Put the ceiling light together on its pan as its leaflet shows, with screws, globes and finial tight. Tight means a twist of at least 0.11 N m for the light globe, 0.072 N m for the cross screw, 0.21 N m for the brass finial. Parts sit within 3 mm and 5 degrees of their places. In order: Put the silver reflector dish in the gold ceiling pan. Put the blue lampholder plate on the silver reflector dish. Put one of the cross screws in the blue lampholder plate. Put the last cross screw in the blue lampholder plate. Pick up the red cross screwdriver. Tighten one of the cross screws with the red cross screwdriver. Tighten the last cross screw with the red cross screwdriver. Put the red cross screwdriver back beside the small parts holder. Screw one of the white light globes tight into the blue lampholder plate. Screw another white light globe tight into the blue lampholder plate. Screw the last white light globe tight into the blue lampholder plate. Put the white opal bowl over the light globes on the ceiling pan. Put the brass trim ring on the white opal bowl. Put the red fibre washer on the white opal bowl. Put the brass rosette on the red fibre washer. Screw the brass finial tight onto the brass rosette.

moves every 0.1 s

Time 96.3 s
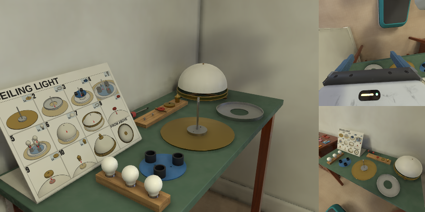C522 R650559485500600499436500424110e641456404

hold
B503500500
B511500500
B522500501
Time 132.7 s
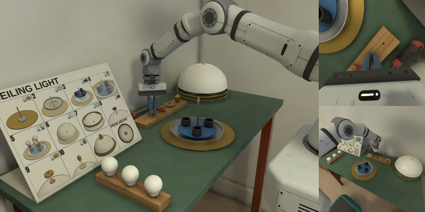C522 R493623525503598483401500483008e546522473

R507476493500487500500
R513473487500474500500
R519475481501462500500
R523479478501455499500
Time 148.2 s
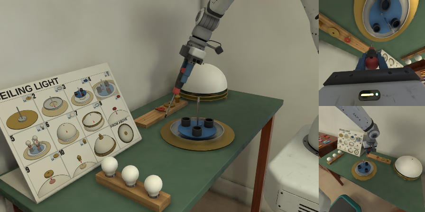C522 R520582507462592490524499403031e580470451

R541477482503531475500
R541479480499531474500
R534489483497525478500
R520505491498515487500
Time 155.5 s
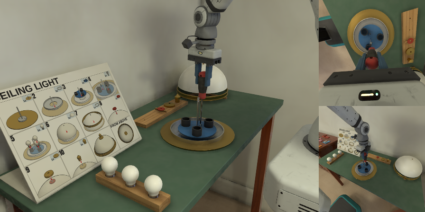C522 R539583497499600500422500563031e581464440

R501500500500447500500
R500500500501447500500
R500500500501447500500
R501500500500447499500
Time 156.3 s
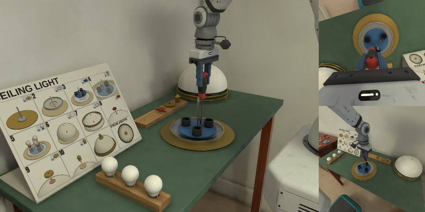C522 R540583498500600499438500422031e581465440

R500500500501447500500
R500499500500447500500
R500499501500447499500
R500500501500448500500
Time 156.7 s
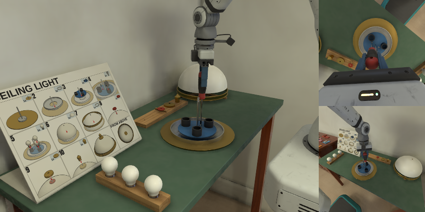C522 R540583498501600500512499401031e581465440

R500500500500447500500
R500500500501447500500
R500500500501447500500
R499500500500451500500
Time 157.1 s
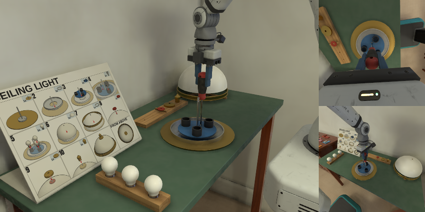C522 R539584498501600500579500438031e581465440

R500502501500469500500
R500504500
R500505500500498500500
R500504500
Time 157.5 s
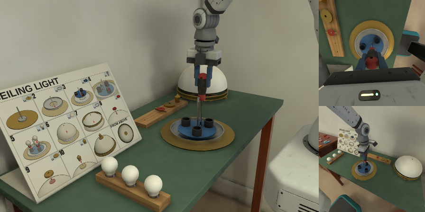C522 R539585498501600500589500454031e580465441

hold
hold
R501504500500522500500
R501504500500544500500
R501504500500553500500
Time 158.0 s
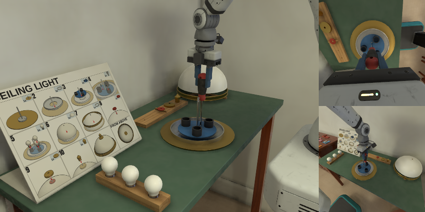C522 R539585498500600500571500429031e580465441

R500504499500554500500
R500504499500554500500
R500504499500554500500
R501504500499554500500
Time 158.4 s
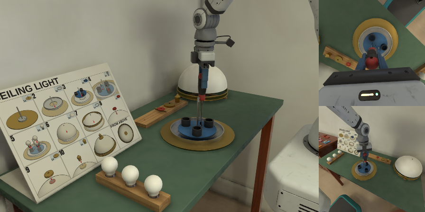C522 R540585498501600500499500400031e580465441

R500504500499554501500
R500504499500554501500
R500504499500554500500
R499504499499554500500
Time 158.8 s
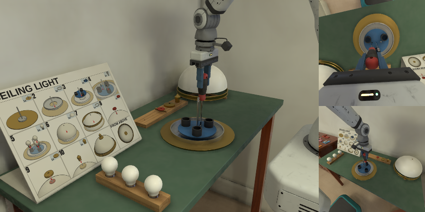C522 R540585497500600500429500430031e580465441

R499504500499554501500
R500504499500554501500
R499504499500554501500
R499504500500554501500
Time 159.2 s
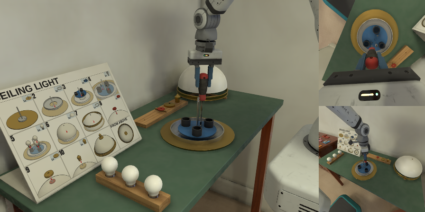C522 R540585497500600500400500502031e580465441

R499504500500554501500
R499504500500554501500
R499504501500554501500
R499504501500554501500
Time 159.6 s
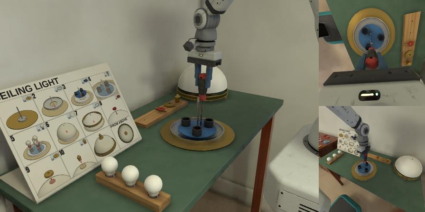C522 R539585497500600500424500565031e580465441

R499504501500554501500
R499504501500554501500
R499504501500554500500
R499504501500554500500
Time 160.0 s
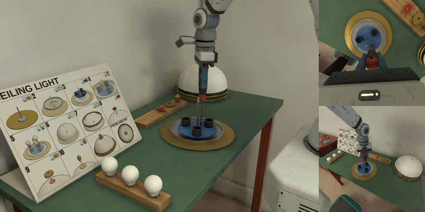C522 R539585498500600500503500600031e580465441

R500503500501551501500
R500498500501532501500
R500494500500509500500
R500494500500481500500
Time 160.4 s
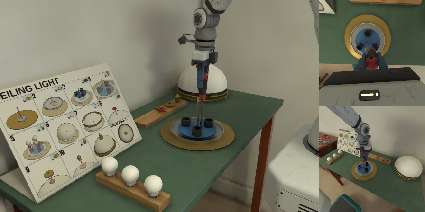C522 R539584498500600501548500588031e581465440

R500497500501459500500
R500499500500449500500
R500500499500447500500
R501500499500447500500
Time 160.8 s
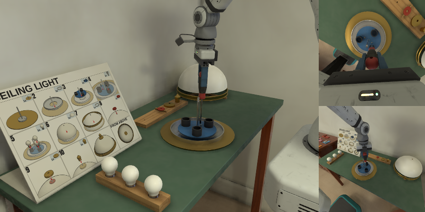C522 R539583497499600500480500598031e581464440

R501499499500447500500
R501500500500447499500
R501500500501447499500
R501500500500447500500
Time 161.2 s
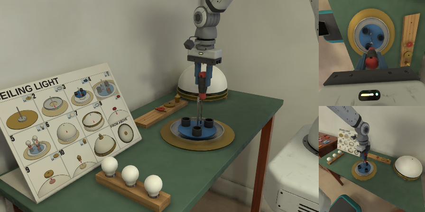C522 R539583497500600500416500555031e581464440

R501500500500447500500
R500500501500448500500
R500500500500447500500
R501500500500447500500
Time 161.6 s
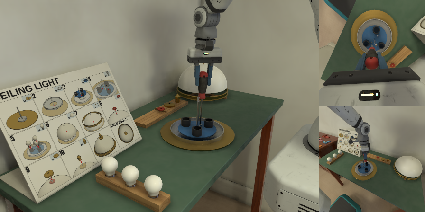C522 R539583497500600499402499479031e581464440

R501500500501447500500
R500500501501447500500
R500499500500447499500
R500500501500447499500
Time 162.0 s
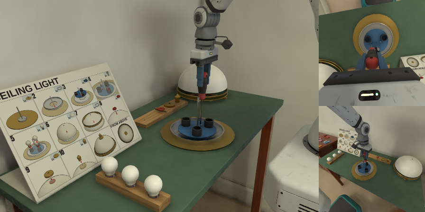C522 R540583498500600499446500416031e581465440

R500500501500447500500
R500500500500447500500
R500500500501447500500
R500500500501447500500
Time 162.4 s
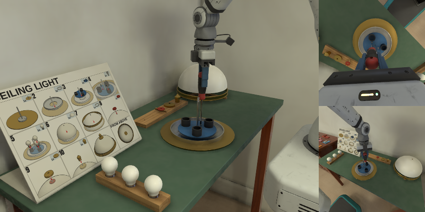C522 R540584498501600500522500402031e580465441

R500500500500447500500
R500500500500447500500
R499500501500451500500
R500502500500469500500
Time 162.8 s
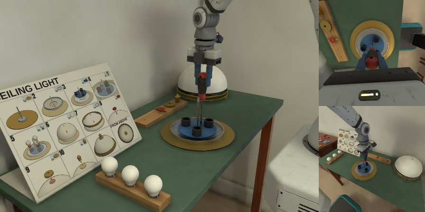C522 R539584498501600500584499445031e580465441

R500504500
R500504500
R500503500500500500500
R500504500
